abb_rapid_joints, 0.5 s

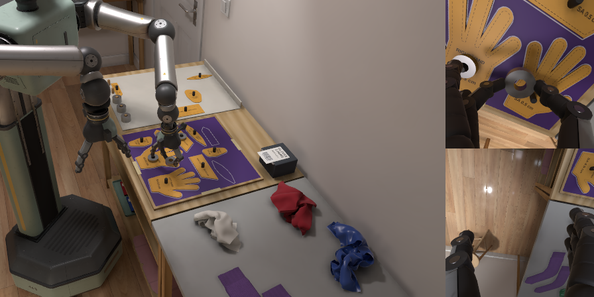R joints 138 47 -131 111 -77 28 85, 491 -303 338, -1 0 -100, 50 87 0, 126, tips 0 -75 145, 23 74 147, 0 74 147, -23 74 147. L joints 91 7 -113 77 -71 3 -40, 558 47 83, 2 8 -100, 94 -35 -1, 35, tips 0 28 145, 23 -82 144, 0 -25 146, -23 -78 145. Torso joints 793. Base. Camera 1064 -1123 1197, -19 75 -63, 94 32 10
T_ROB_R: MoveAbsJ [138.3,46.9,-130.9,110.7,-76.8,28.1,85.3], vmax, fine, tool0;
T_ROB_R: g_MoveTo 126.1;
T_ROB_R: Set_thumb [0.0,-75.3,145.1];
T_ROB_R: Set_index [23.0,73.6,146.7];
T_ROB_R: Set_middle [0.0,73.6,146.7];
T_ROB_R: Set_ring [-23.0,73.6,146.7];
T_ROB_L: MoveAbsJ [90.6,7.4,-113.5,77.2,-71.0,2.6,-40.2], vmax, fine, tool0;
T_ROB_L: g_MoveTo 35.2;
T_ROB_L: Set_thumb [0.0,27.8,144.5];
T_ROB_L: Set_index [23.0,-81.6,143.9];
T_ROB_L: Set_middle [0.0,-25.0,146.1];
T_ROB_L: Set_ring [-23.0,-77.8,144.8];
Set_torso [793.2];
Set_base [0.0,0.0,0.0];

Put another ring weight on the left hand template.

T_ROB_R: MoveAbsJ [138.2,46.8,-130.8,110.7,-76.8,28.2,85.5], vmax, fine, tool0;
T_ROB_L: MoveAbsJ [88.6,-6.2,-112.9,62.5,-72.6,6.0,-40.5], vmax, fine, tool0;
T_ROB_L: g_MoveTo 20.2;
T_ROB_L: Set_thumb [0.0,15.2,140.8];
T_ROB_L: Set_index [23.0,-81.2,144.1];
T_ROB_L: Set_middle [0.0,-5.3,140.1];
T_ROB_L: Set_ring [-23.0,-77.9,144.7];
